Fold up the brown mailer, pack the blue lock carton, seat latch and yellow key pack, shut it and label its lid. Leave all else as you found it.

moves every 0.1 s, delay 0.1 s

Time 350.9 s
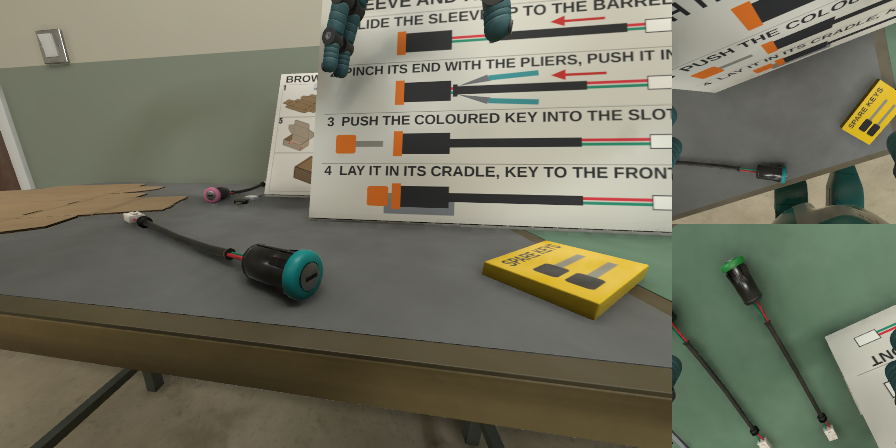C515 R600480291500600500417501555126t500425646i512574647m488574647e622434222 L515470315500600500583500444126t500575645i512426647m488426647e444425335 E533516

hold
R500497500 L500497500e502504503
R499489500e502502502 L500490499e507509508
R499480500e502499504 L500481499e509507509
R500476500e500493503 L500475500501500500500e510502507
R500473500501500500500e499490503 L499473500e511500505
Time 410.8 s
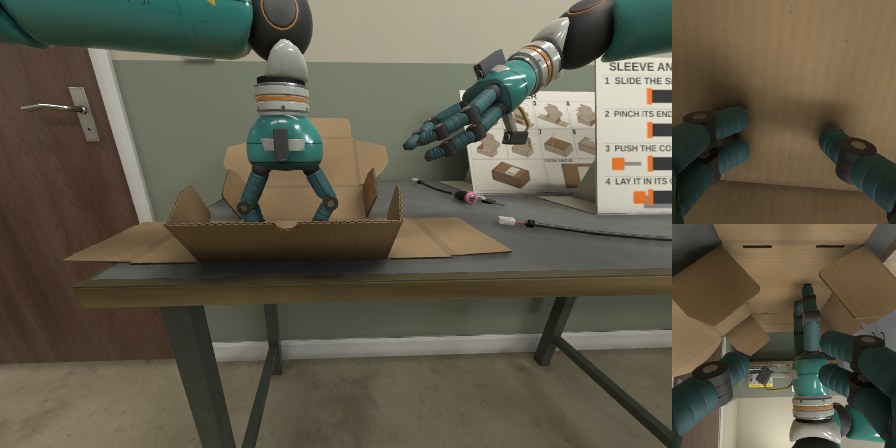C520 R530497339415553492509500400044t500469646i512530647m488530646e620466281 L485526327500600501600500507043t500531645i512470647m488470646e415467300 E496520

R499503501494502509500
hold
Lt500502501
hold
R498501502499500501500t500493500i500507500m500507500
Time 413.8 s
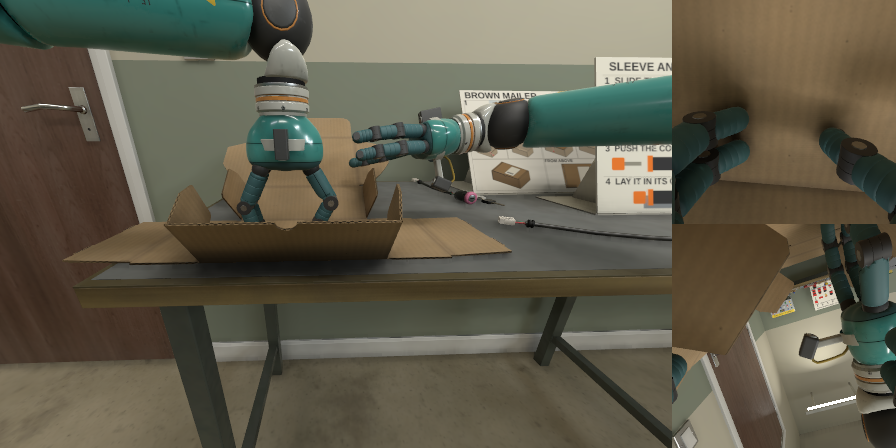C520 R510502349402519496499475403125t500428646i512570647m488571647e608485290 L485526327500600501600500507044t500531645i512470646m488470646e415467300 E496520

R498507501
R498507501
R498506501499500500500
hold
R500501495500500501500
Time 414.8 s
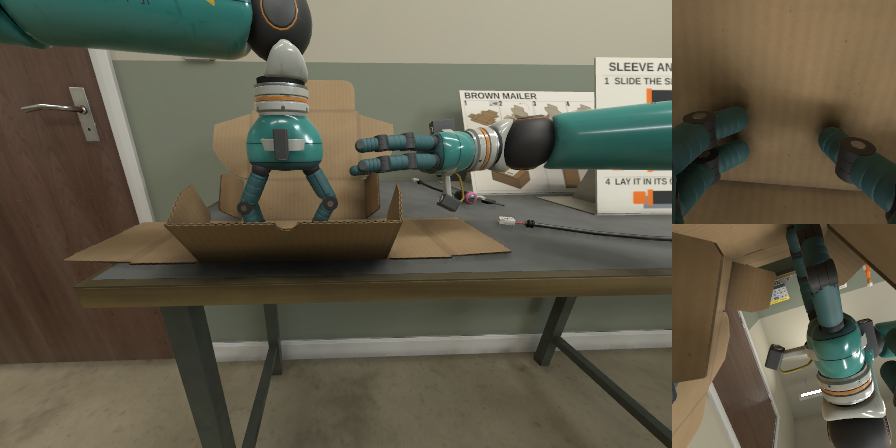C520 R510504337401510497501476403126t500428646i512570647m488571647e613490283 L485526327500600501600500508043t500531646i512470647m488470647e415467300 E496520

R502511477503500505500
R501515486510499503500
R500514494512499501500t500500499
R500509499 L497516498t500505501i500498501
Rt500499499
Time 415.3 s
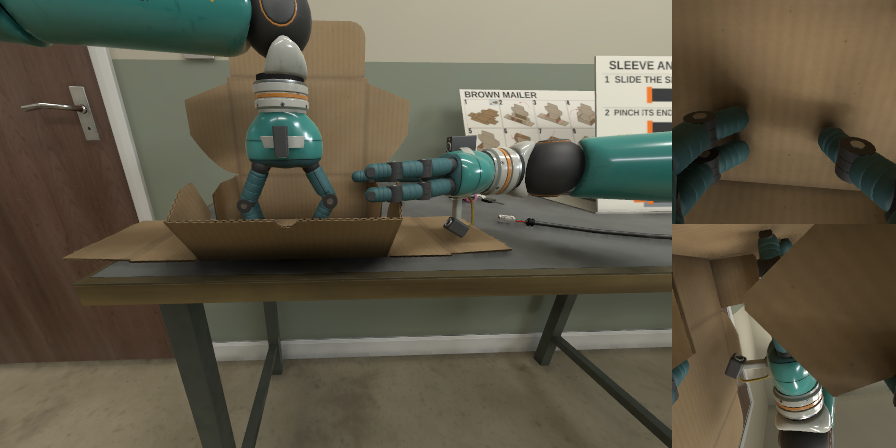C520 R510508328400505497503491400124t500430646i512571647m488571647e618495275 L485525327500600501600500508043t500531646i512470647m488470647e415467300 E496520

Rt500498499
hold
R500505502t500497499 Lt500505500
R500506502499500500500 Li500498500
R500507502
R500507503
R500507503 Lt500503501
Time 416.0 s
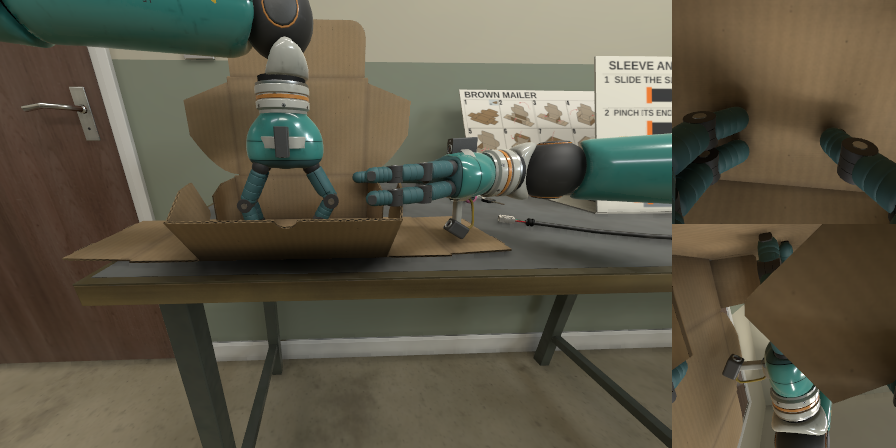C520 R510508327400505497503492400125t500429645i512571647m488571647e618495275 L485525327499600501600501508045t500532645i512470647m488470647e415467300 E496520

R500508503i500499500
Rt500497499
hold
Lt500503501
Ri500498501
Ri500497501
R500508504t500507500i500498501m500493500
R500511505t500512500m500489500 Lt500502501
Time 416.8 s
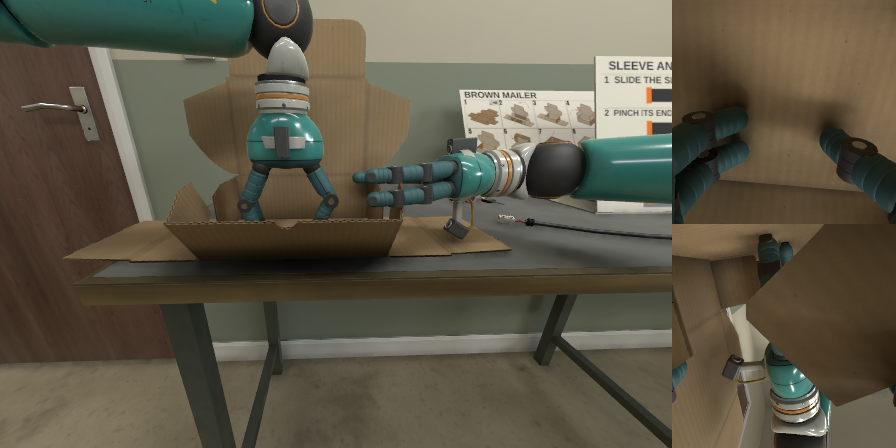C520 R510508327400506497503492400125t500429645i512572646m488570647e618495275 L485525327500600501600500508044t500531645i512470647m488470647e415467300 E496520

R500512506t500511500m500490500
Rt500506499m500490499
R500512505498500500500t500504499m500490499
R500512506m500490500 L496516497
R500513506498500500500t500503500m500488500
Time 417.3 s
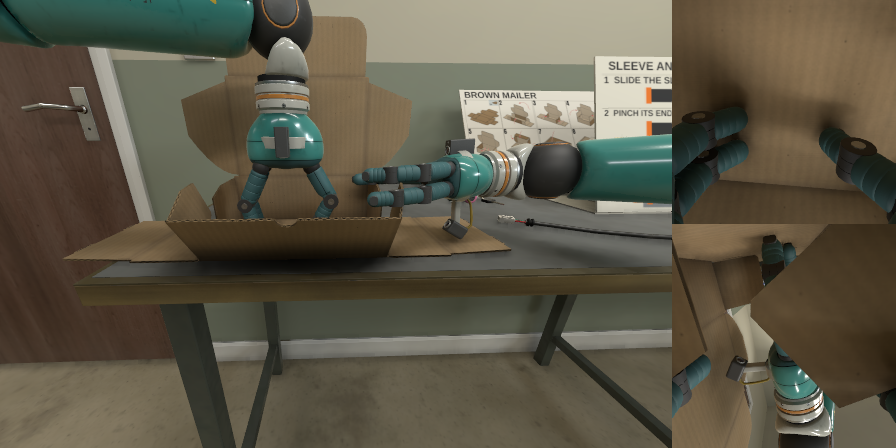C520 R510509329400506496503491400101t500445646i512574645m488553647e617496275 L485525327500600501600500508044t500531645i512469647m488470647e415467300 E496520

R500513505t500503500m500488500
R500513505498500501500t500503500m500488500 Li500499501
R500514505t500504500m500488500
R500514505498500501500t500504500i500496502m500488500
R500513505t500504500m500495500
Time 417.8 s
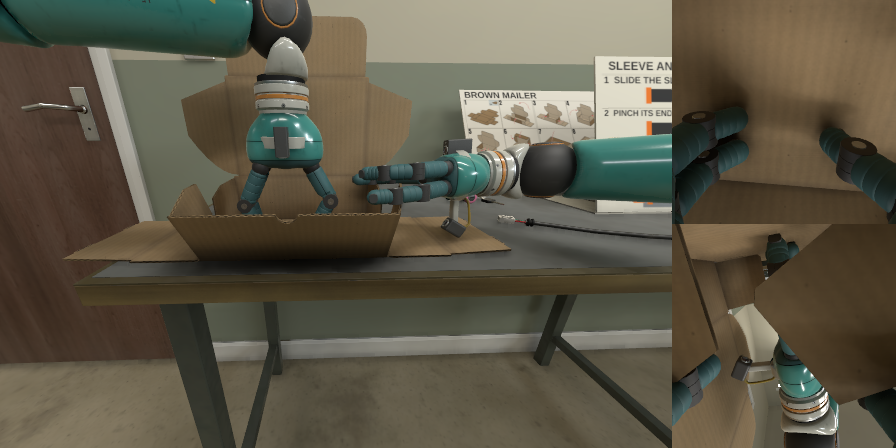C520 R510509330400506496503490401087t500451646i512575645m488536647e616496276 L485525327500600501600500508044t500531645i512470647m488470647e415467300 E496520

R500513505498500500500t500504500m500495500
R500513505t500504500i500496502m500496500
R500513504498500501500t500504500
R500514504498500501500t500504500m500498500
R500514504t500503500
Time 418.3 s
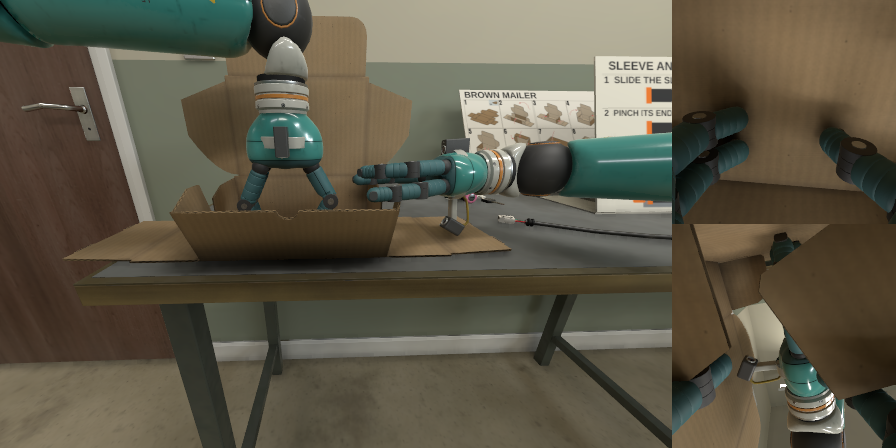C520 R510509331400506496503488401076t500459646i512576645m488528647e616495277 L485525327500600501600500508044t500531646i512470647m488470647e415467300 E496520

R499514504498500500500t500504500 Li500499500
R499514504t500510500
R499514504t500509499i500487504m500493498
R499514503t500519495i500476505m500484495 Lt500501501
R499514503t500528490i500465505m500477493
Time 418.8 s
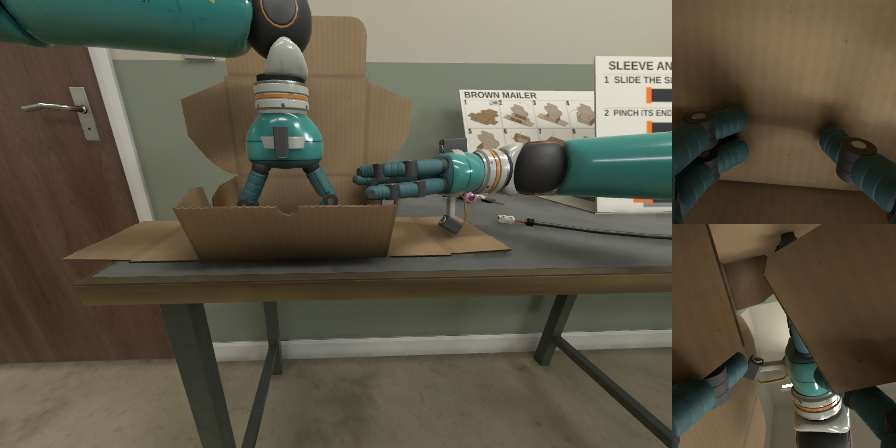C520 R510509333400506496503487401062t500469645i512572646m488524646e615495278 L485525327500600501600500508044t500531646i512470647m488470646e415467300 E496520

R499514503t500525490i500469502m500483494
R499514503t500517493i500475499m500491497
R499514502t500506499i500482497m500499500 Li500500501
R498513502t500497503i500490497m500505502
R498513501t500490506i500498499m500509504 Lt500501500
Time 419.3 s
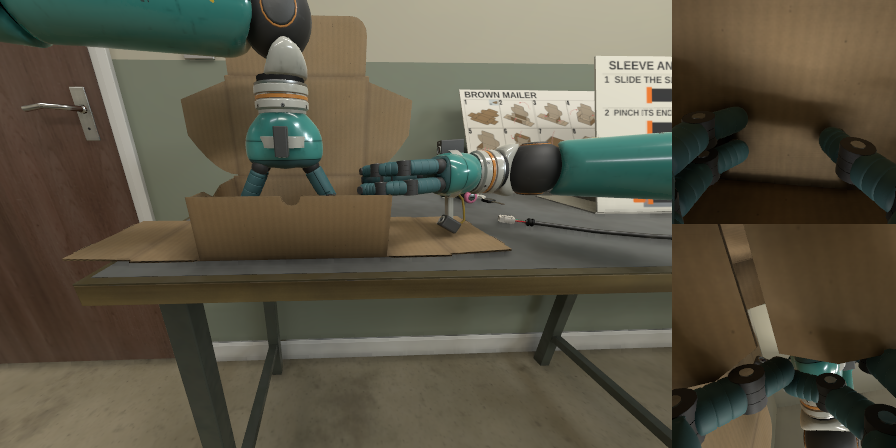C520 R510509334400506496503484401007t500497636i512535647m488507640e614495279 L485525327500600501600500508044t500531646i512470647m488470647e415467300 E496520

R499513502t500485507i500505500m500511504
R499514503t500484506i500509500m500511503
R499514502t500488504i500510500m500509502
R499513502t500491503i500509500m500507502
R499513502501501500500t500493502i500507500m500505501 Li500501500
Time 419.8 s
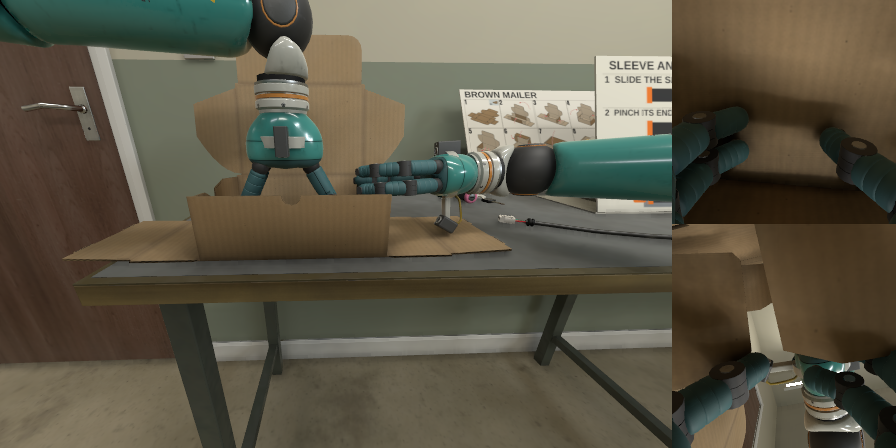C520 R510509335400505496503484401032t500481643i512541647m488521645e613496280 L485525327500600501600500508044t500531645i512470647m488470647e415467300 E496520

R499514502t500493502i500505500m500504501 Li500501500
Li500501500
R501514502502501500500t500495501i500499500m500500499 Li500500501
Rt500499500i500496500m500497499 Li500500501
Rt500500499i500495500m500495499 Li500499500m500486502
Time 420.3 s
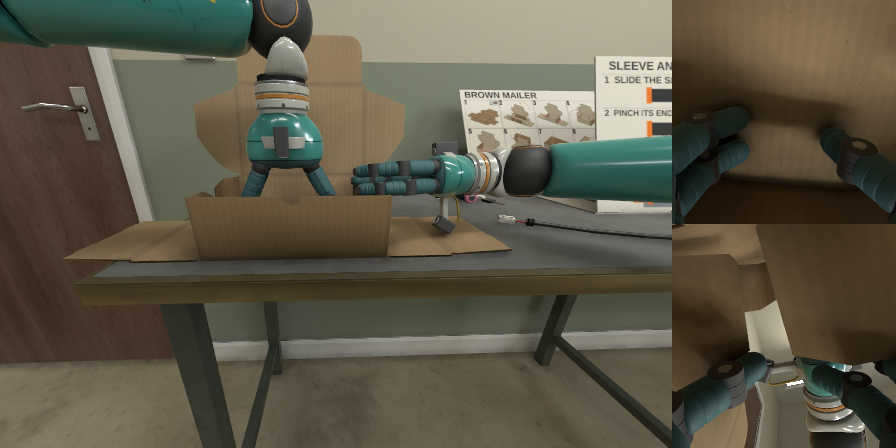C520 R509509336400505496504483402038t500481643i512546647m488525646e612496280 L485525327500600501600500508044t500532645i512470647m488470647e415467300 E496520

Ri500495500 Lt500500501i500500499
R501514501t500498501i500497500m500498500 Li500500499
Rt500495502i500500501m500501500 Li500501500
Rt500493502i500502500m500503500
Rt500492502i500504500m500504501 Li500500501m500487503
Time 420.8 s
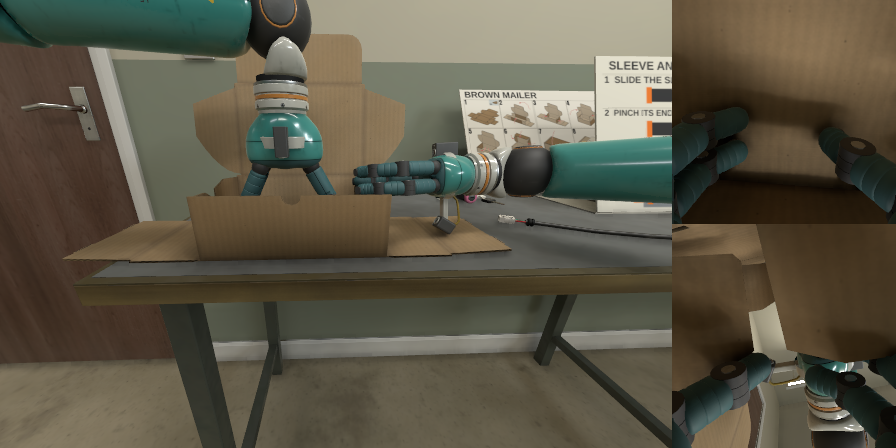C520 R510510336400505496503482402032t500483642i512542647m488521645e612496280 L485525327501600501600499508044t500531646i512470646m488469646e415467300 E496520

Rt500491503
Rt500493502
Rt500496501i500499500m500499500
Rt500498500i500497500m500497499 Lm500487503
Rt500510498i500492500m500486497
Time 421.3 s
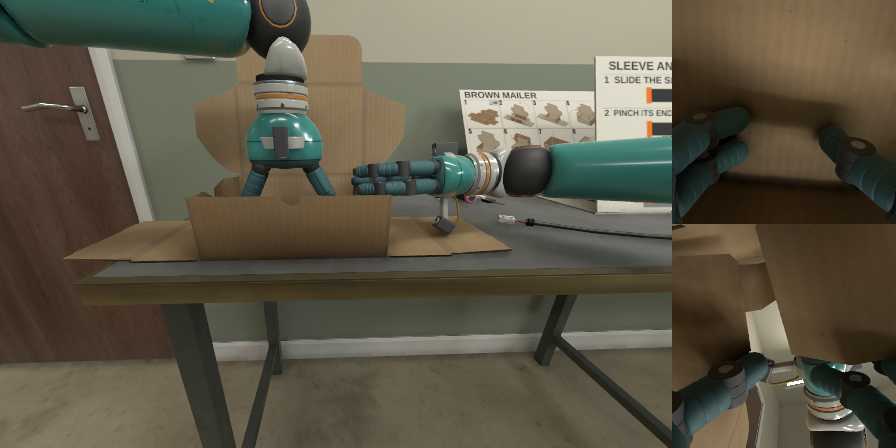C520 R509510336400505496503483402036t500481643i512546647m488524646e612496280 L485525327501600501600499508044t500531646i512470646m488470646e415467300 E496520

R501515500t500519493i500484499m500480494
Rt500522490i500480498m500478493
R500514497t500514493i500485498m500487495 Lt500501500
R500515498t500480508i500504501m500515505
R500515498i500485501m500516506 Li500499500
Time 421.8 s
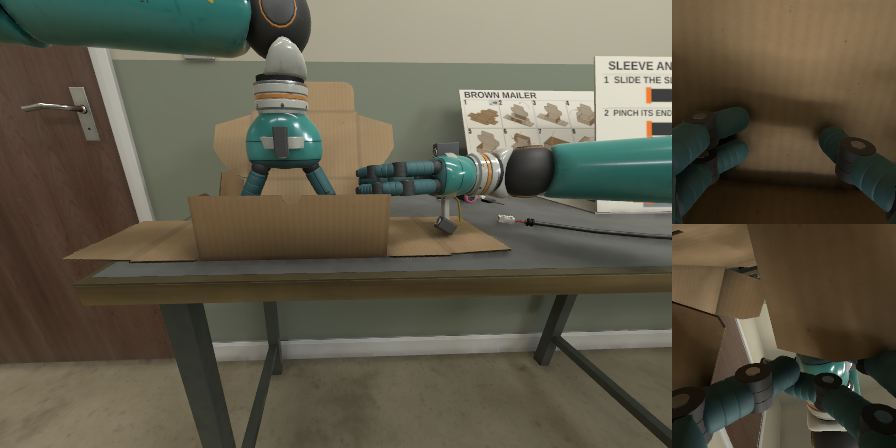C520 R510510335400505496503481402006t500497638i512533646m488507642e613496280 L485525327500600501600500508044t500531645i512471646m488470646e415467300 E496520

R499501502500500500500i500483501
Rt500490503i500479499 Li500499501
Rt500494502i500483498
Li500498501m500488504
R500503502
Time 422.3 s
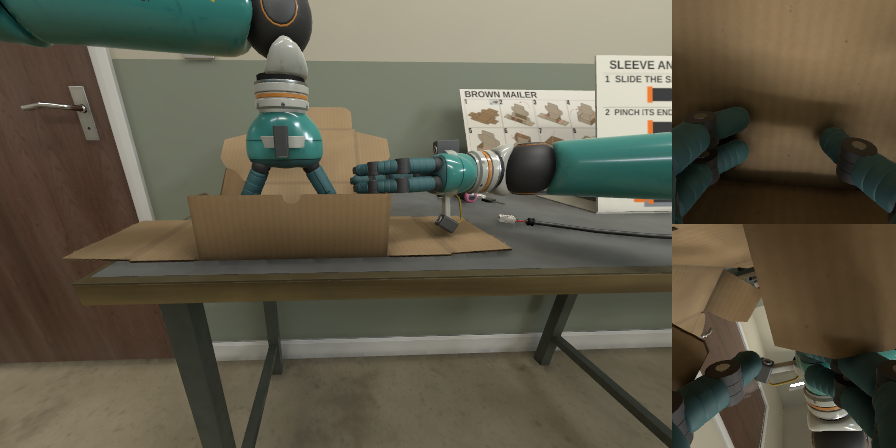C520 R510509335400506496503480402025t500476646i512516647m488521647e613495280 L485525327500600501600500508044t500531645i512471646m488470646e415467300 E496520

Rt500501500i500496499
R500508501t500502499i500498499
R500516498503500500500i500500499 Lm500487503
R500519496504500500500i500501500 Lt500500501
R501518497t500501500i500502500
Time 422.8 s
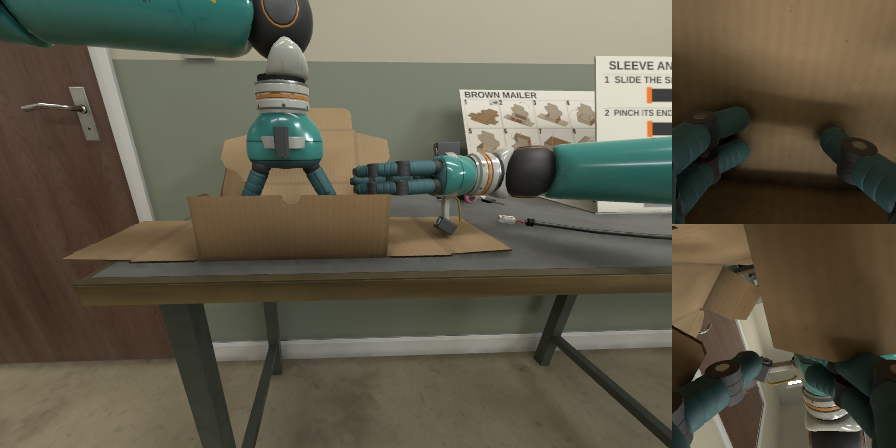C520 R510509335400504496503482402024t500477646i512515646m488521647e613496279 L485525327499600501600500508044t500532645i512470647m488470647e415467300 E496520

R501517497i500503501 L497517498
R500516498i500505501
R500515498i500506501
Ri500507501
Ri500507501 L496516498
Rt500499500i500507501
Ri500508501
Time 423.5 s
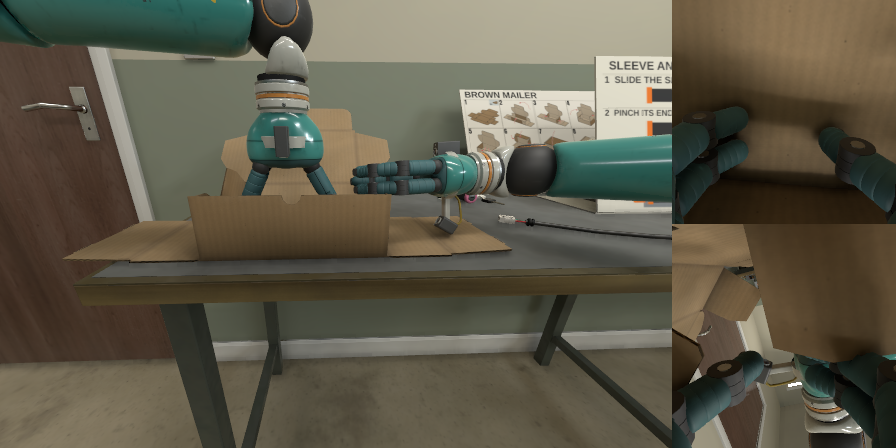C520 R510509335400505496503482402024t500478645i512517646m488521647e613496279 L485525327500600501600500508044t500531646i512470647m488470647e415467300 E496520

R501509497t500492500i500515501m500507500
R501498497t500481500i500526500m500515500
R501487500502500499500t500476500i500536498m500522500 Lt500501500m500488503
R503477509502501497500t500475500i500541495m500526500
R505472518501501494500t500477500i500530497m500527500 Li500499500
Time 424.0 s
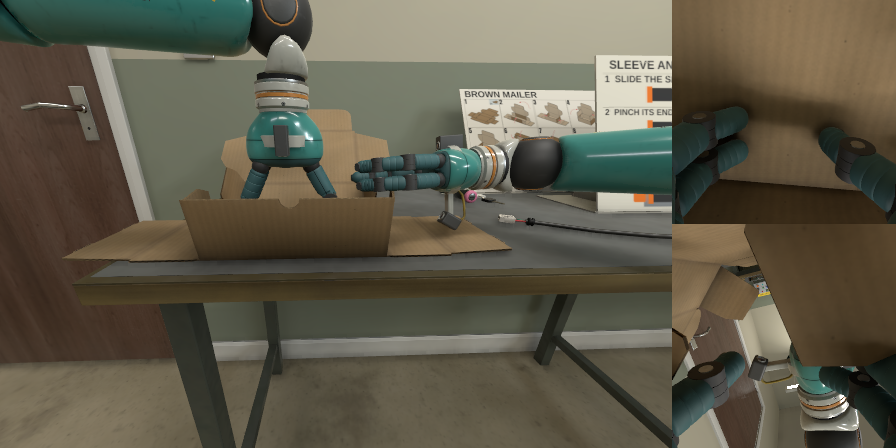C520 R510507334400507496503483402058t500462646i512540647m488534647e615493279 L485525327500600501600500508044t500531646i512470647m488469647e415467300 E496520

R506472522500500491500t500474500i500516501m500523500
R505479519500500492500t500484500i500507502m500520499
R503490511500500496500t500490499i500502502
R501499504t500495499 Lm500488502
Rt500497500i500500501
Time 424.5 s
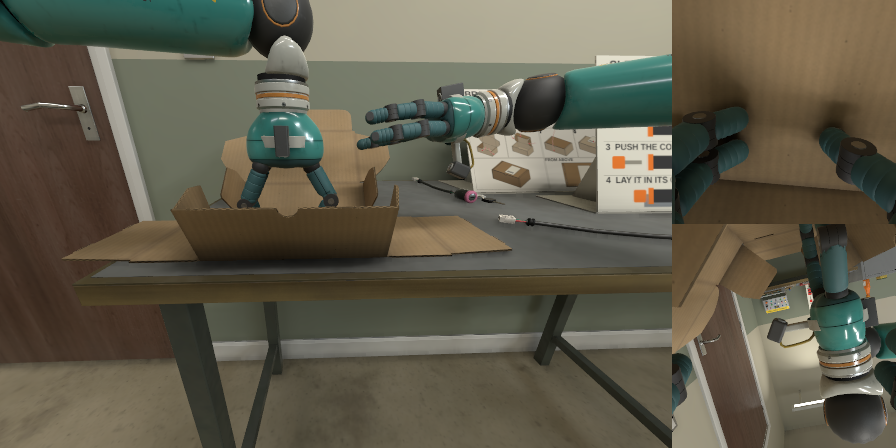C520 R513495342402519497500483401121t500431646i512571646m488568647e615481285 L485525327500600500600500508044t500531645i512470647m488470647e415467300 E496520

Rt500499500
R497502507497500500500t500507500i500494500m500495500
R494505521493501499500t500505500i500495500 Lm500489503
R492510527491502499500t500504500i500495500
R492516520493502500500t500502500i500496500m500496500
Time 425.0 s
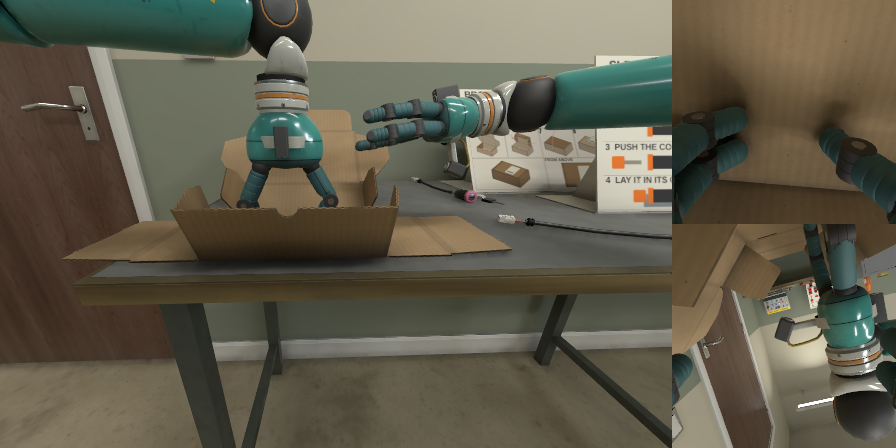C520 R512496346402519496500479402116t500433646i512566647m488566647e612481288 L485525327500600501600500508044t500531645i512470646m488469646e415467300 E496520

R493520510495501500500i500496500
R494521503t500502500
R495517500498501500500t500501500
R498510500t500507501i500494501m500494501
R500504495t500501500i500499500m500499500
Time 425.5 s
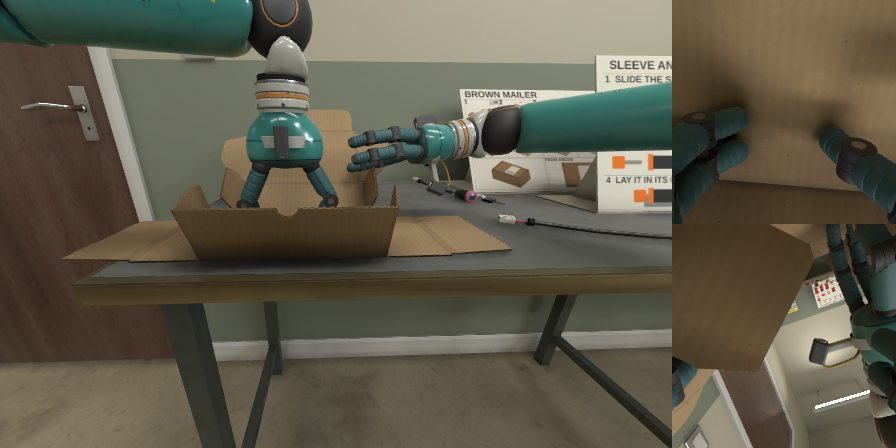C520 R509505351402519496498470405108t500436646i512561647m488562647e606487291 L485525327500600501600500508044t500531645i512470646m488470646e415467300 E496520

R501501484499500503500t500506501i500495501m500495501 Lm500489503
R502500475500500506500t500498499i500503499m500502499 Lt500500501i500500501
R503500472502500508500
R503503472502499507500t500497499
R502506474502499506500t500498499
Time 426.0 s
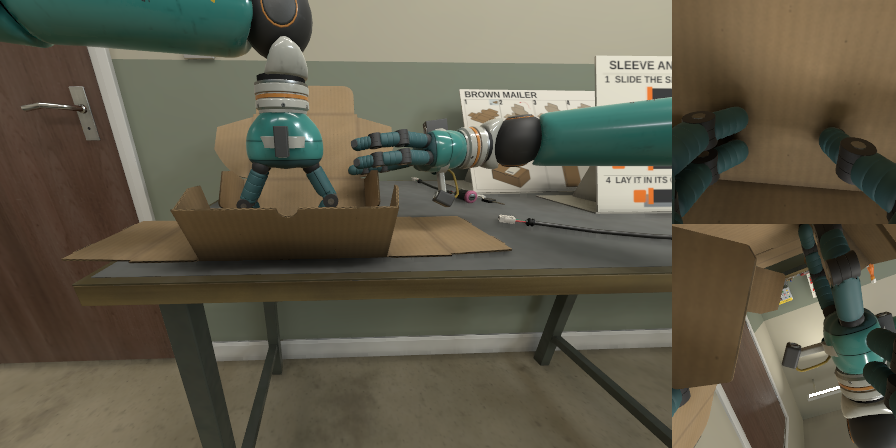C520 R509504341401511497500472404105t500438646i512560647m488560647e612490284 L485525327500600501600500508044t500531645i512470647m488470646e415467300 E496520

R501510479504499504500
R501514487510499502500
R501514494511499501500 Lm500490503
R500509498505500501500
hold
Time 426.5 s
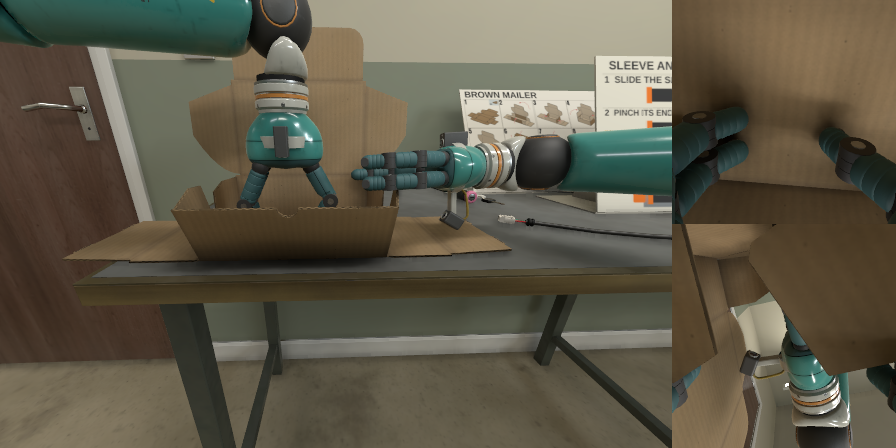C520 R510507332400506496503487401107t500438645i512561646m488561646e616496277 L485525327500600501600500508044t500531646i512470647m488470646e415467300 E496520

hold
Rt500498500
R500506502
R499507502
R499507502
R500508502
hold
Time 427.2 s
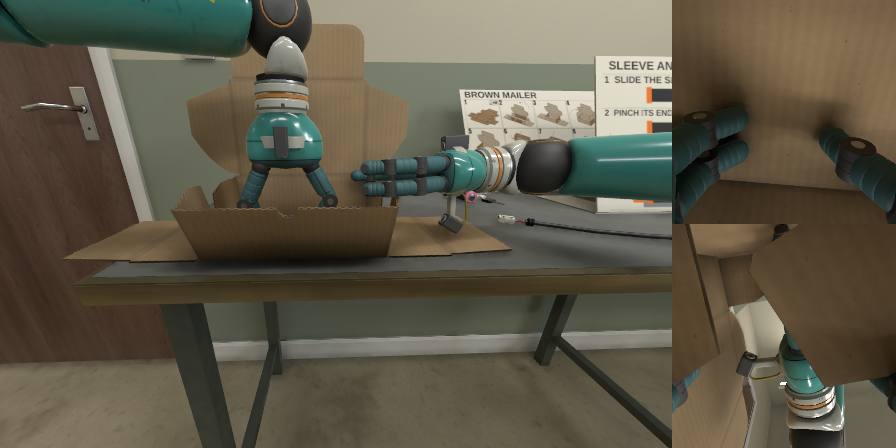C520 R510508331400505497503489401107t500438646i512562646m488561646e616496277 L485525327500600501600500508044t500531646i512470647m488470647e415467300 E496520

R500508503
Rt500497499i500500501
R500508502
hold
Rt500496499
R500508503i500499500
R500509504t500506500i500493500m500492500
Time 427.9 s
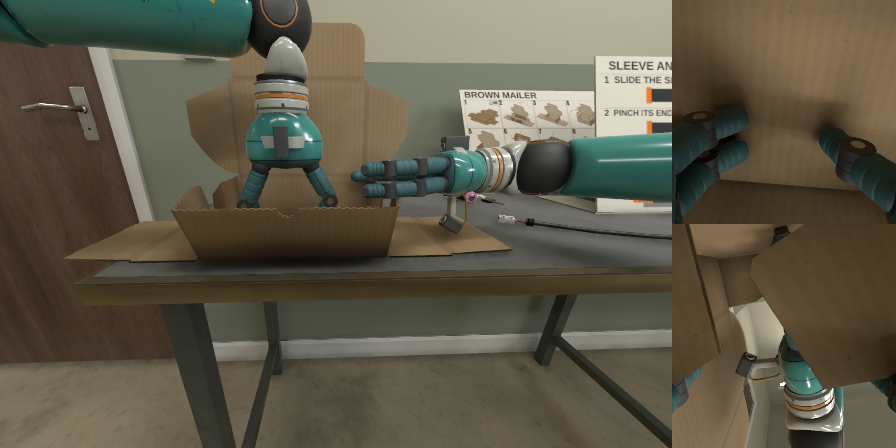C520 R510508331400505497503489401107t500438646i512562647m488561646e616496277 L485525327500600501600500508044t500531646i512470647m488470647e415467300 E496520

R501511505498500500500t500511500i500489500m500488500
R501513505t500510500i500488500m500487500
R500513504t500506499i500488500m500488500
R500513504i500487500m500487500
R500513505498500500500t500502499i500487500m500488500 Lt500500499
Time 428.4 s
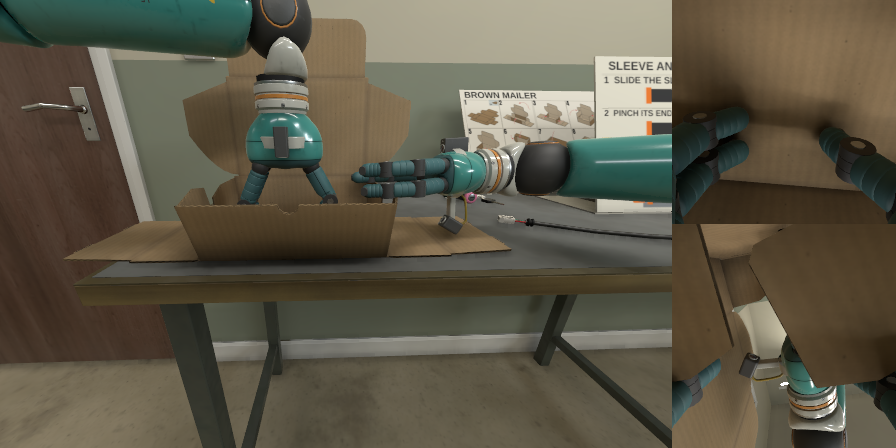C520 R510508332400505497503488401082t500451646i512553646m488547646e615497277 L485525327500600501600500508044t500531646i512470647m488470647e415467300 E496520

R500514505t500504500i500487501m500488500 Li500499500
R500514504t500506500i500487500m500489500
R500514503t500507500i500488500m500495500 Lt500499500
R500514503499500500500t500511500i500488500m500496500
Rt500504500i500497500m500496500 Lt500499501
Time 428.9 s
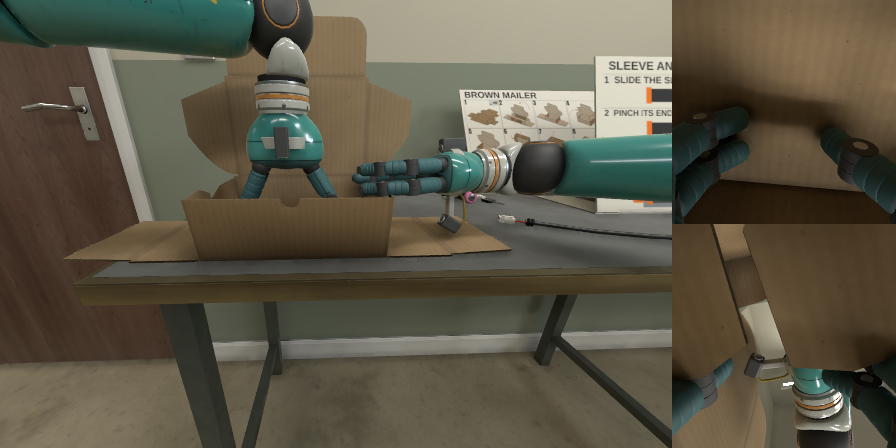C520 R510508333400505497503487401057t500460645i512537646m488531647e614497278 L485525327499600501600501508044t500532645i512470646m488470646e415467300 E496520

R499514502t500516497i500489498m500486497
Rt500527492i500480495m500478494
R499513501t500527491i500479495m500481494
R499513501t500515495i500487497m500493498
R499514503t500499502i500496500m500505502
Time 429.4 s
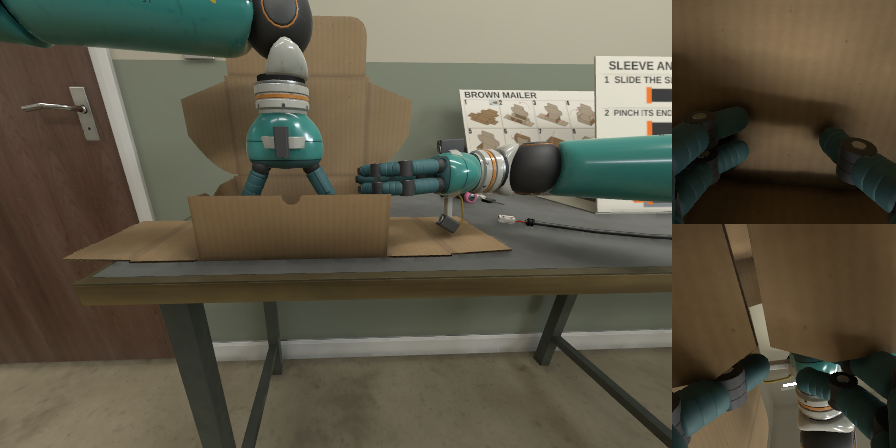C520 R510509334400506496503486401008t500490638i512519643m488510641e614497279 L485525327500600501600500508044t500531645i512470646m488470646e415467300 E496520

Rt500490506i500501502m500511504
R499514504t500487506i500503502m500511504
R499514505t500488504i500503501m500509502
R499514505t500489503i500503501m500506501
R499514505t500489502m500505500 L497517498
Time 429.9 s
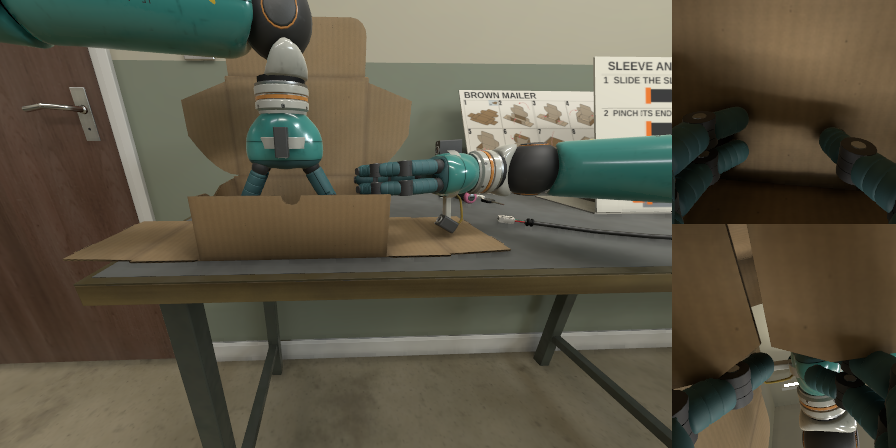C520 R510509335400506496503486401021t500484643i512524646m488522645e613497279 L485525327500600501600500508044t500531645i512470646m488470646e415467300 E496520

R499514506499500500500i500502501m500503501 Lt500499501
R499514506498500501500t500490502m500503501
Ri500501500
R500515505498501500500
Rt500491502
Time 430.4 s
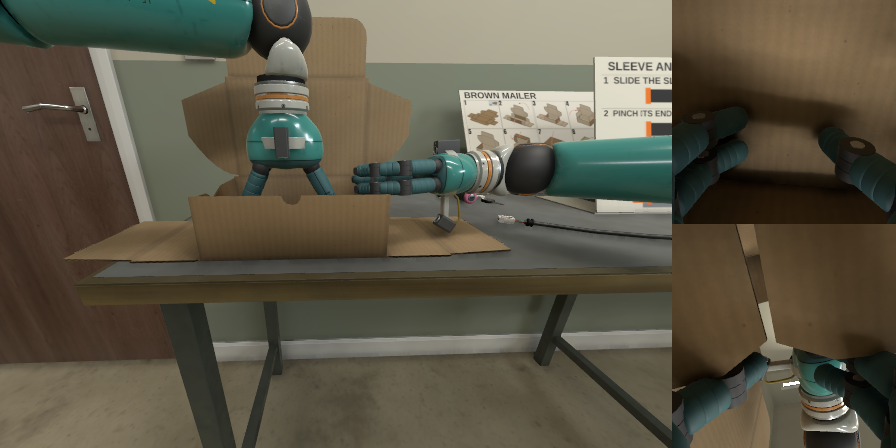C520 R510509335400505496503487401030t500480644i512528647m488527647e613497280 L485525327500600501600500508044t500531646i512470647m488469647e415467300 E496520

R500514505m500501500
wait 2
Rt500491501 Li500500501
hold
Lt500501500m500491503
hold
L496510498t500505500i500496500m500486502
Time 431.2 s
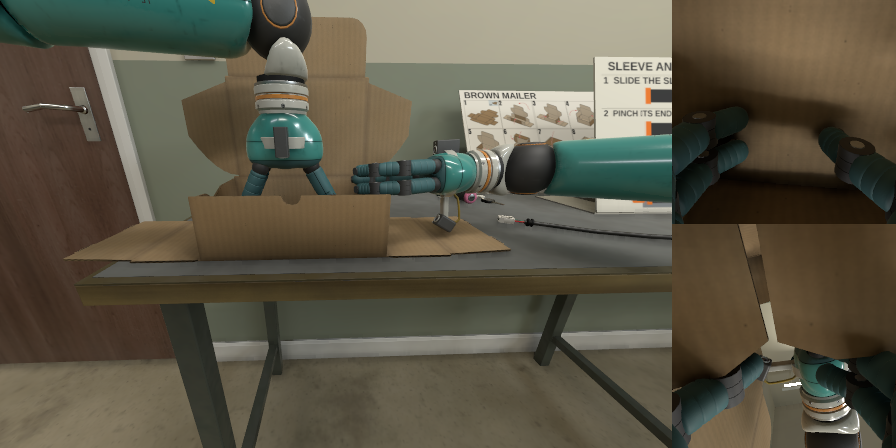C520 R509509335400506496503487401033t500478644i512529646m488528647e613497280 L485525327500600501600500508044t500531646i512470647m488470647e415467300 E496520

L497496498t500505500i500494500m500485502
R501514504 L496478499t500505500m500484502
L496457501t500502500i500498500m500496500
L488451501500500496500t500499500m500507498
L474457501501500490500t500499500i500501500m500509498
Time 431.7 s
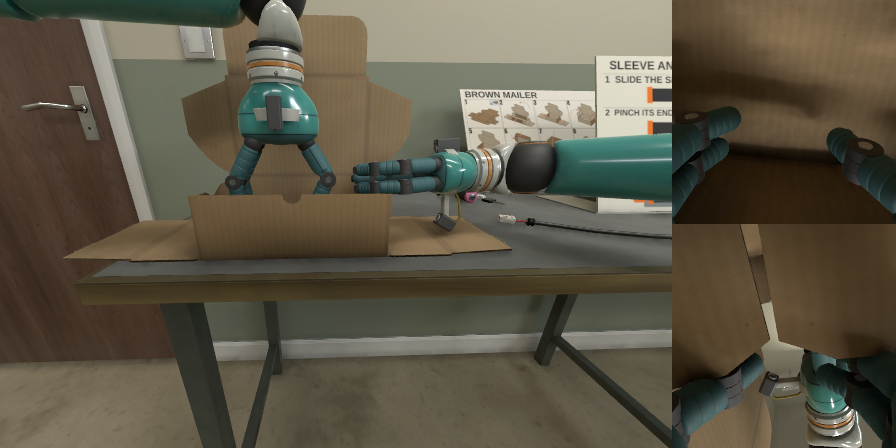C520 R510509335400506496503487401033t500478644i512529646m488528647e613497279 L483516326500600500600500508058t500536646i512465647m488456649e414462300 E496520

L459468500501499483500m500507499
L446478499501499477500
L440485499502500474500m500502500
L439487499502500474500
L441490499502500474500
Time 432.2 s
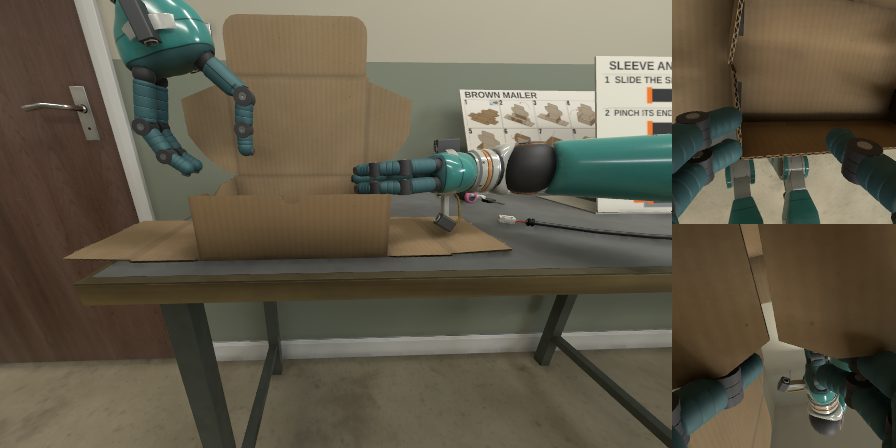C520 R510509335400506497503487401034t500478644i512529646m488528647e613497279 L458498325537593504592463508053t500535646i512466647m488466647e377460273 E496520

L442496499502499472500
L444505499503498471500e471499442
L449517499504498472500e481501453
L454526499504498472500
L456531500504497472500
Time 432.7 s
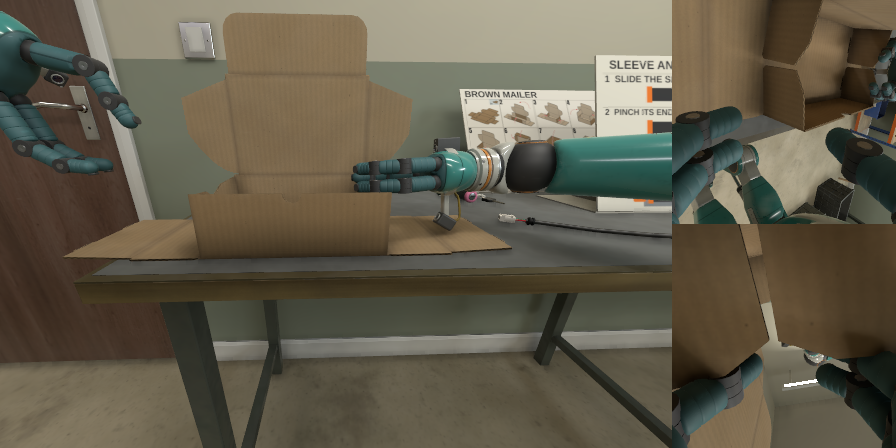C520 R510509335400506497503487401034t500478644i512529646m488528647e613497279 L432497324575566509565424507052t500535646i512466647m488466647e363460249 E496520

L460537499503497473500
R501515504 L468540499503498477500
L480542499503498483500
L494541500
L506535502
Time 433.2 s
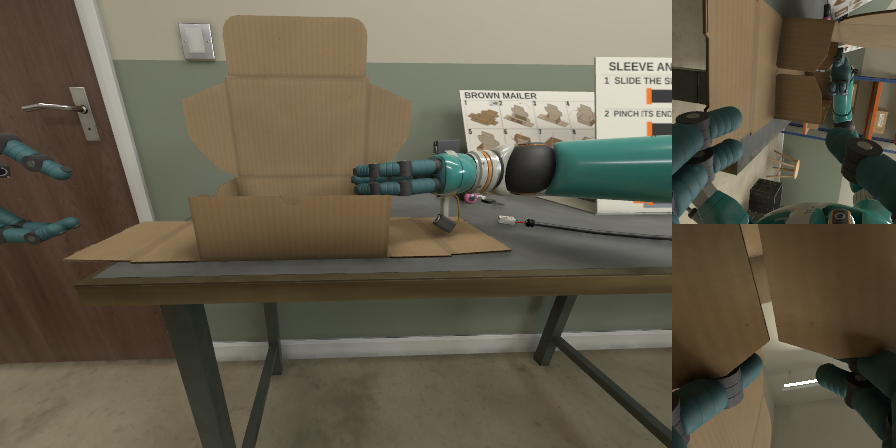C520 R510509335400506496503487401034t500478644i512529646m488528647e613497279 L413515323595526516525403504052t500535646i512466647m488466647e362479242 E496520

L515524503499501500500
L521514502
L525506502e500500501
L521498502
L511485503
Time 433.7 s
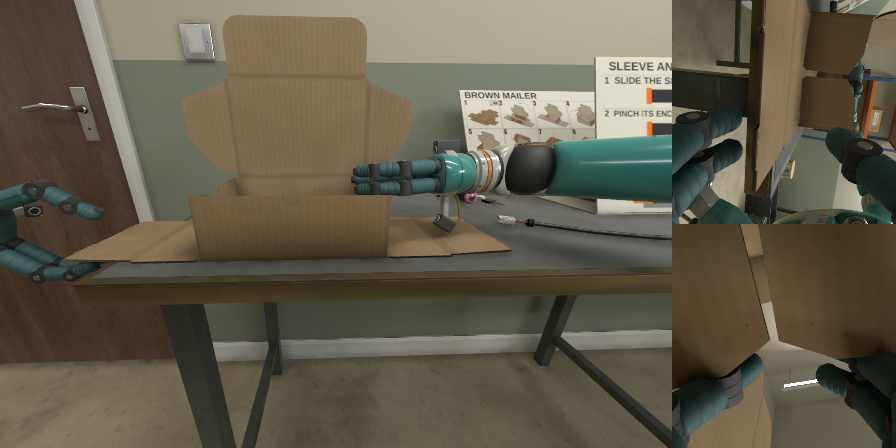C520 R509509335400506496503487401034t500478644i512529646m488528647e613497279 L422526323596524516523403504052t500535646i512466647m488466647e365486244 E496520

L504475503500499500500
L504468504500498498500
L508464507501498495500
L514461509501499493500
R501515503 L519462510501502491500
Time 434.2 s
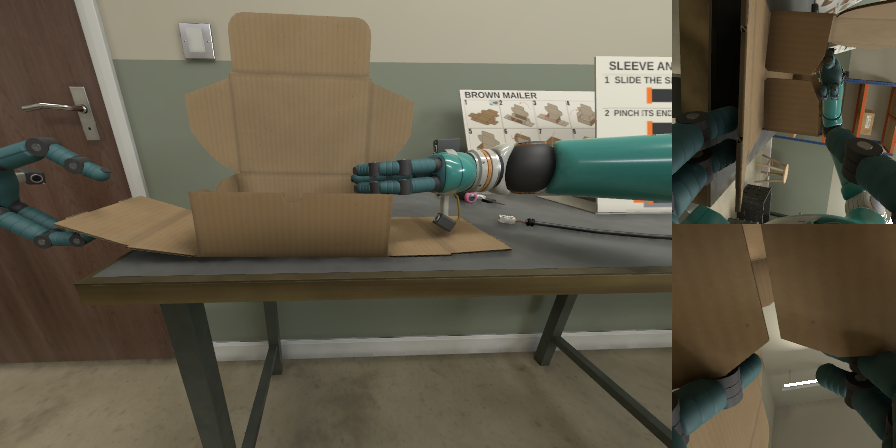C520 R510509336400506497503487401035t500477644i512530646m488528647e613497279 L427509325596519518519402503053t500535646i512466647m488465647e362479243 E496520

R501515503 L522465510501508489500m500502499
L526468509501511488500
L531471507501510489500e511510523
R501514503 L536476505501506491500m500502500
L541482504501503493500
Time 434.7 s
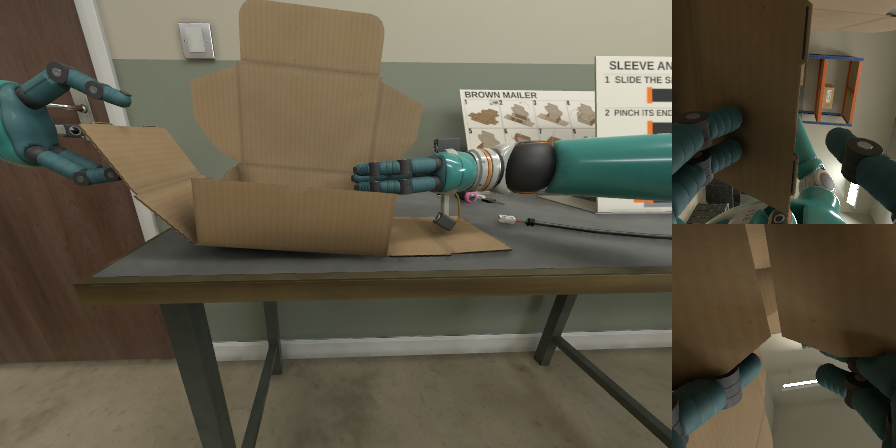C520 R510509336400506497503487401034t500477644i512528646m488528647e613497279 L439492327600503505503400500053t500535646i512466647m488465646e366483251 E496520

L542490504500501496500
L542497503m500499501
L542504503500500501500
L540510503500500503500m500499500
L526513503499499501500e507506509
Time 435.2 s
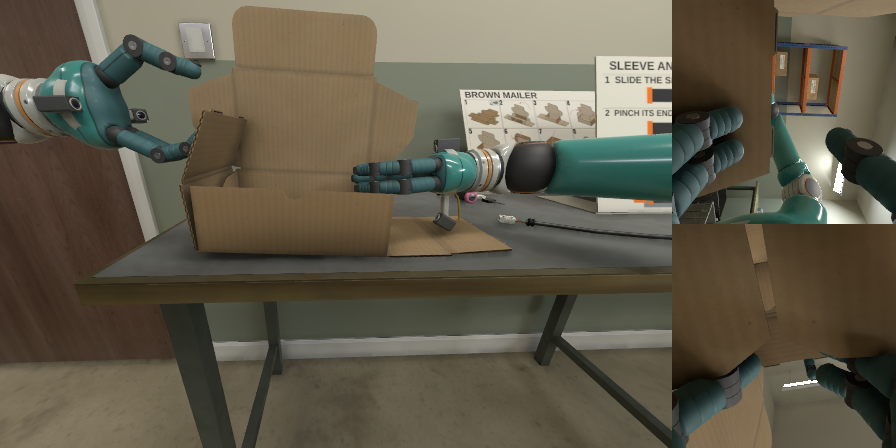C520 R510509336400506497503487401034t500477644i512528646m488528647e613497279 L461486328600497502497400499052t500535646i512466647m488467647e371488259 E496520

L499513502500499495500
L479515501500500491500
L470521501500500489500
L473525501i500498500m500497500
L481528500500500502500i500497500
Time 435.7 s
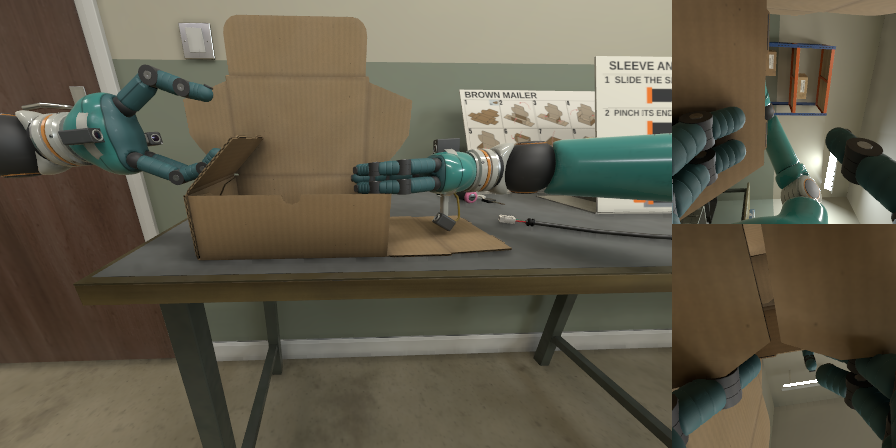C520 R510509336400506497503487401034t500477644i512528646m488528647e613497279 L460493328599487503487401499050t500535646i512468647m488468646e374495258 E496520

L490525501499500512500
L500519501499500522500m500494501
L507511502498500528500i500493501m500492502
L510505502498500530500i500491502m500492502
L511504502498500531500i500489502m500489502
